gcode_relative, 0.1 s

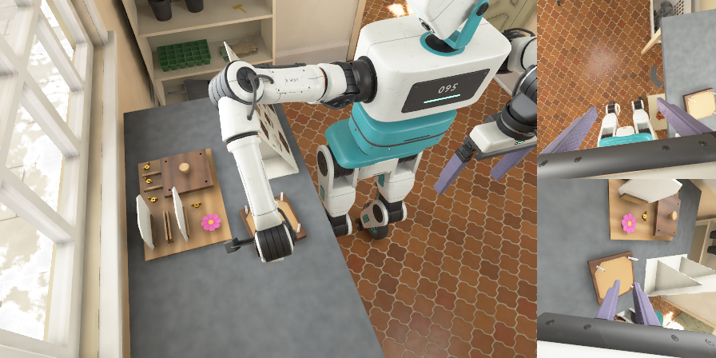R 253 -484 978, -59 8 -80, -79 13 60, 28. L 369 -56 1165, 0 0 -100, 0 -100 0, 128. Base. Camera 650 -576 1769, -55 14 -83, 26 97 -1

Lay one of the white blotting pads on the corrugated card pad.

T1 G91 G1 X-8.5 Y-14.7 Z9.3 A-0.5 B-2.5 C-5.5 S27.8
